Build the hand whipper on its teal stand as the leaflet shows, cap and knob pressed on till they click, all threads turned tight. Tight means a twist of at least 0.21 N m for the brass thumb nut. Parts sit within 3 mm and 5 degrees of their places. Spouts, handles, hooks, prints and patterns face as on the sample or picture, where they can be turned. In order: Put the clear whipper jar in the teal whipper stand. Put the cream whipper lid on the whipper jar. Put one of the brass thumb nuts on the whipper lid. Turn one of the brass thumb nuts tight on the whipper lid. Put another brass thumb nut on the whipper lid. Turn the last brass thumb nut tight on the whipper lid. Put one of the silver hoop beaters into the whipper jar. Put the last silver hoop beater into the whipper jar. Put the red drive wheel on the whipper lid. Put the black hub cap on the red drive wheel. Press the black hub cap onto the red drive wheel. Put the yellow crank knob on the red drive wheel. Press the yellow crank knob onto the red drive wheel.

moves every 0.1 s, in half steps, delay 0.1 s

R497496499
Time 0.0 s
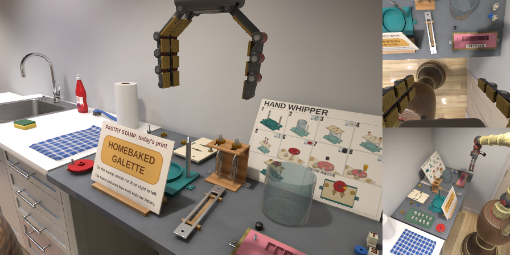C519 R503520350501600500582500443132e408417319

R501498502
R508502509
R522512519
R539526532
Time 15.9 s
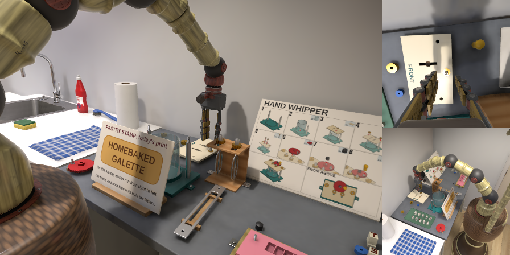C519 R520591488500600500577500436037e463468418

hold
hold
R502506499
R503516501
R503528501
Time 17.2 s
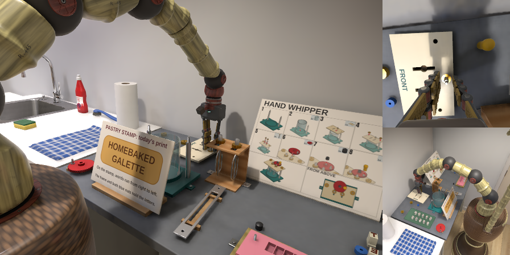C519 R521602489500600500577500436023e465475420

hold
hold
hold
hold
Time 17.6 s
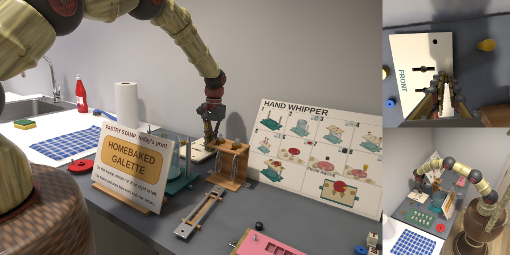C519 R521602489500600500577500436009e465475420

R501496497500500500497
R501496497500500500497
R499496498500500500497
R499496498500500500497
R499496498500500500497
R499496496502500499497
R499490496502500499497
R499478496500500500497
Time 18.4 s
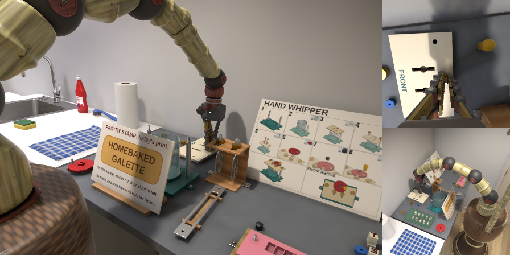C519 R521602489500600500577500436009e465474420

R499456498500500500497
R494430499
R483404492501496502500
R471382486501488502497
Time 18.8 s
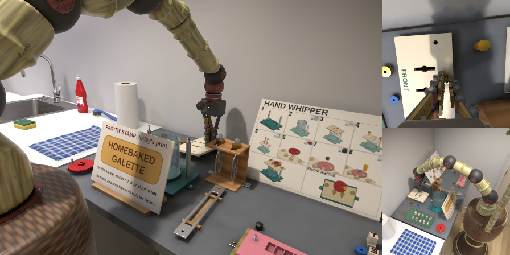C519 R520595489501600500577499436009e463470418

R457374476501474502497
R447374466498460501500
R436388452498438501500
R428404440499418503500
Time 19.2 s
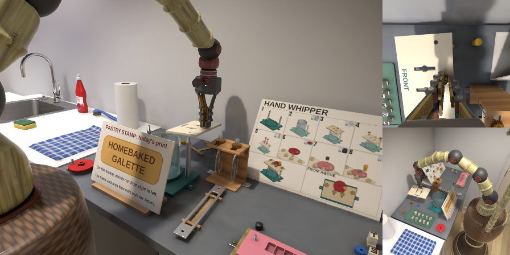C519 R513572484501600501586500449009e455454410

R421428430499402503500
R423448427499394503500
R425470425498392504500
R428488426498392504500
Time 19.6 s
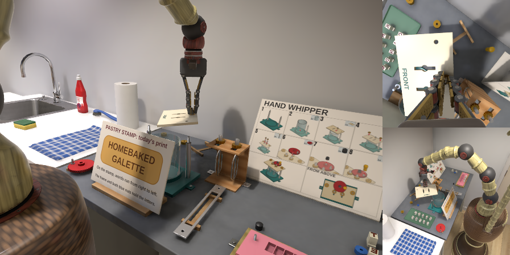C519 R496556470501600501598499519009e440435394

R435502430499400503500
R445514441499416503500
R462518456498440501500
R476520473497464502500
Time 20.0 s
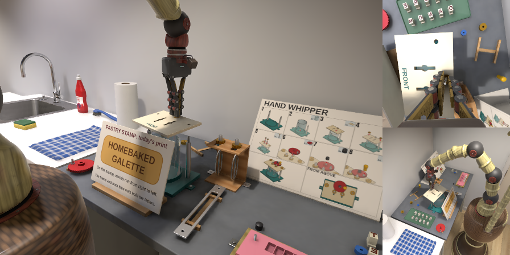C519 R484558457501600501567499574008e433430386

R491514487498484501500
hold
R499498496498500501500
hold
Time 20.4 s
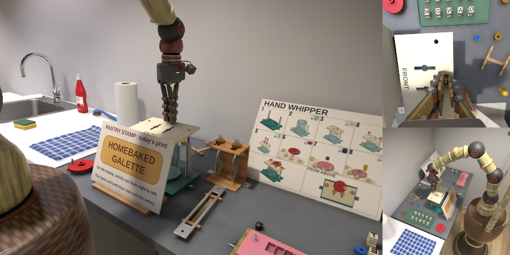C519 R482561456501600501558499581008e433430386

hold
R501496497497500502500
R500496500492500503500
R500496500491498501500
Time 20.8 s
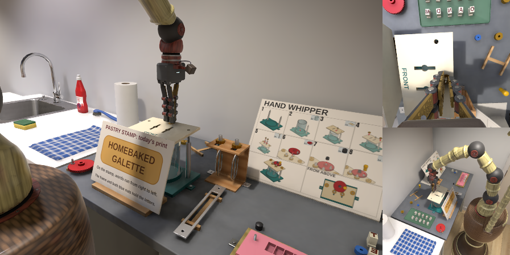C519 R482561455500600499558501581008e433431387

R500496500491498501500
R499496498
hold
hold
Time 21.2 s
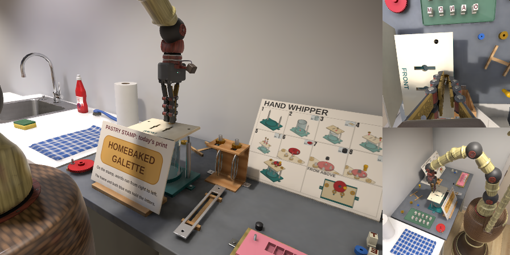C519 R482561456499600494557505582008e434432389

hold
R502496496498500504500
R503496498498500508500
R504496499498500511500
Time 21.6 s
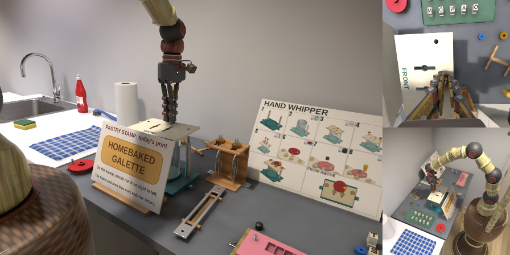C519 R482561456498600494557506582008e435432390

R504496499498498508500
R501496497499498506500
R499496496499500503500
hold
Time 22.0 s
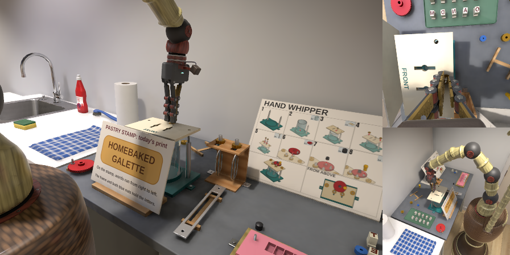C519 R482562456493600493556510582008e437433391

hold
hold
R500498493500500500500
R500500490503500501500
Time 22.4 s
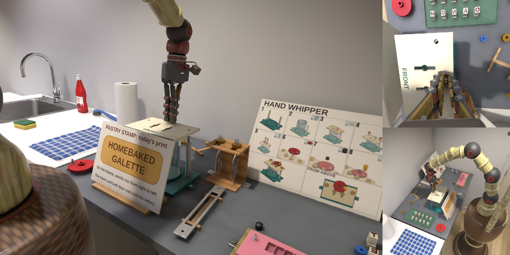C519 R482562456493600493557510582008e437433391

R500504490
R500504493
R498506497
R499508498
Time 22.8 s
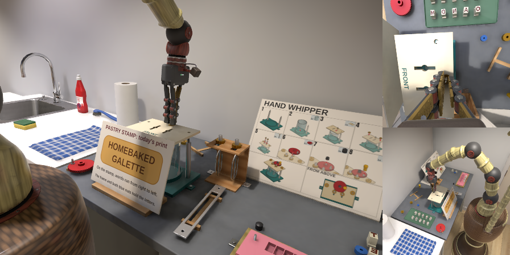C519 R482563455493600495557509582008e437433390

R499508498
R501504497
R501500497
hold
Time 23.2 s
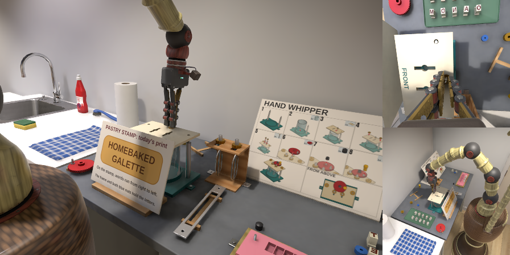C519 R482565455493600495557509582008e438434391

hold
hold
R501500497
R499506496
R499510496
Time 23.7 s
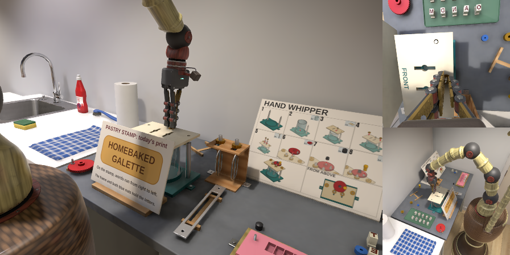C519 R482566455493600495557509582008e438434391

R499510496
R501510497
R501508497
hold
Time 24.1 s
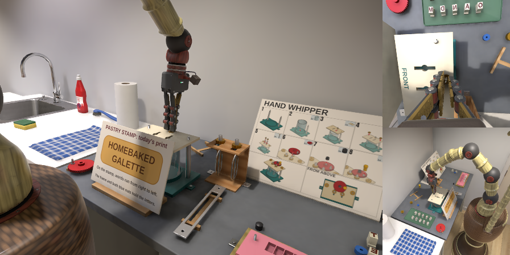C519 R482569455493600494557509582008e438435392

hold
hold
R499498498500500500516
hold
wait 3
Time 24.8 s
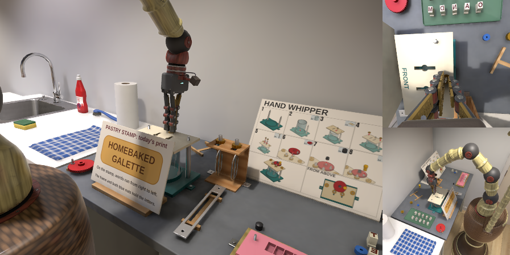C519 R482569455493600495557509582014e439436393

hold
hold
hold
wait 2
R501486497
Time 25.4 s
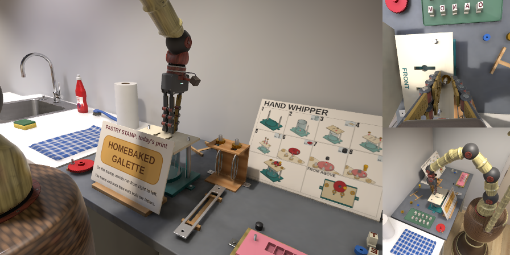C519 R482570455493600494557509582025e439436393

R501474497
R500452500500502500500
R497440507500506500526
R492442537501516497500
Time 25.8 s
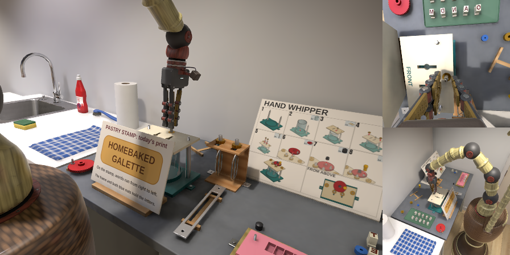C519 R482562456493600495558509581025e437433390

R484460569499530496500
R478492600498542497500
R478516617498548497500
R476536621499548496500
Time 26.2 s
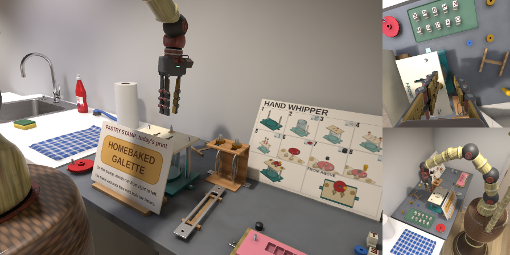C519 R478559474494600495577508563044e436437400

R476544618501548494500
R477548612503546493500
R479552611505546494500
R479556611505546494500
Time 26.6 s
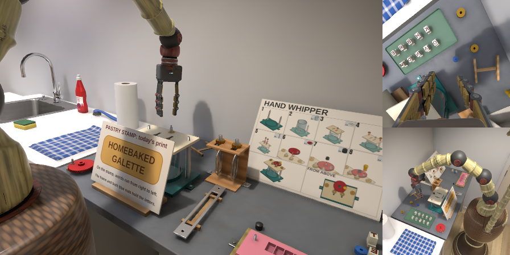C519 R474567495496600496592505539051e437446412

R479558611505546494500
R480560613504544495500
R481562610504544495500
R481562607505544497500
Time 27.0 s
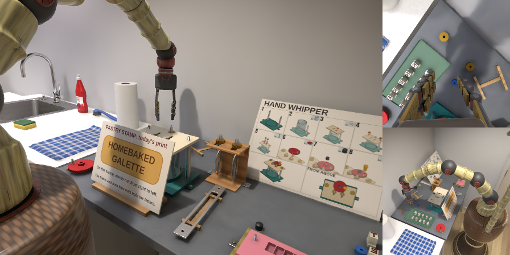C519 R469581521499600498600501505051e437467433

R483560599505542497500
R485556581503534498500
R489550561503524498500
R494538533504514499500
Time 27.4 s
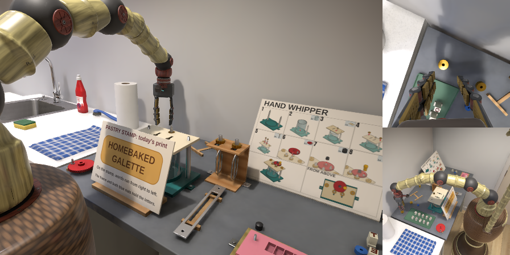C519 R466593539500600498598500481051e436488445

R499526513504508499500
R503510501
hold
hold
